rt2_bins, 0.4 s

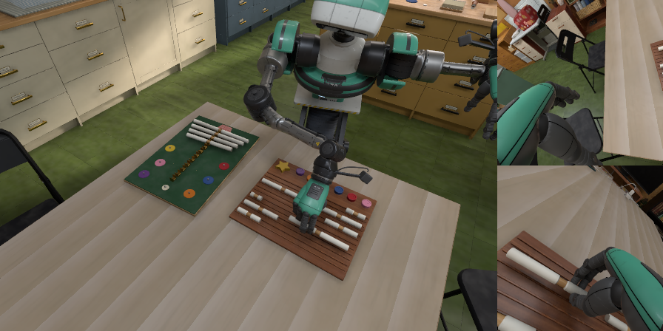R 705 3 52, 8 -1 -100, 95 -30 8, 10, tips 14 35 125, 24 60 126, 7 60 125, -9 40 59, -21 40 54. L 454 367 318, 0 0 -100, -98 -18 0, 96, tips 15 12 123, 21 -106 124, 4 -106 125, -13 -107 122, -28 -104 102. Base. Camera 1214 -52 760, -69 -17 -70, -26 97 2

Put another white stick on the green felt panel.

0 97 76 146 131 140 131 255 128 128 128 128 128 128 128 128 128 127 129 127 128 129 127 128 128 128 128 128 128 0 128 128 128 128 128 128 128 128 128 128 128 128 128 128 128 128 128 128
